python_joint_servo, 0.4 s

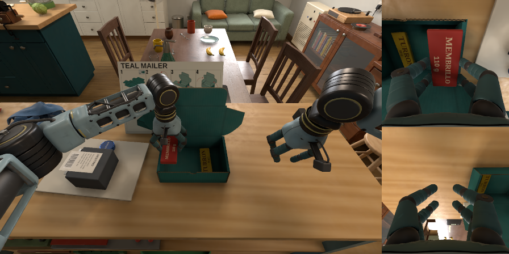R joints 74 72 -65 131 84 -95 -33, 404 -251 203, 18 0 -98, 0 100 0, 27, tips 19 -22 131, 19 22 131, -19 22 131, -19 -22 131. L joints 73 24 -76 86 74 -96 -30, 499 72 112, -1 1 -100, 1 100 1, 45, tips 18 29 130, 19 -32 131, -19 -32 131, -19 30 131. Torso joints 733. Base. Head 0 47. Camera 134 -1 593, 68 0 -73, 0 -100 0
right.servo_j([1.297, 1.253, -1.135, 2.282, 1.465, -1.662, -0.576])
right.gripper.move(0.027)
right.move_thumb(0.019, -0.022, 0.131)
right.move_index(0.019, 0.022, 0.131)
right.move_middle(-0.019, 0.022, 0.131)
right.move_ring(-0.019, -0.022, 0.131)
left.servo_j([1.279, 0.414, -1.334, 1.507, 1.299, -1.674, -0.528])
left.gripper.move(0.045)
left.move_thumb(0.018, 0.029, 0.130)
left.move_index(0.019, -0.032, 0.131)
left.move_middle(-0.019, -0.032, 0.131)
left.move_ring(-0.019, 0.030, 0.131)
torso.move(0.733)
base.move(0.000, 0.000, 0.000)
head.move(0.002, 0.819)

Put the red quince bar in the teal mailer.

right.servo_j([1.297, 1.251, -1.134, 2.284, 1.465, -1.663, -0.573])
right.gripper.move(0.028)
left.servo_j([1.287, 0.210, -1.348, 1.322, 1.261, -1.650, -0.499])
left.gripper.move(0.030)
left.move_thumb(0.018, -0.002, 0.117)
left.move_index(0.019, 0.017, 0.104)
left.move_middle(-0.019, 0.016, 0.106)
left.move_ring(-0.019, -0.017, 0.106)
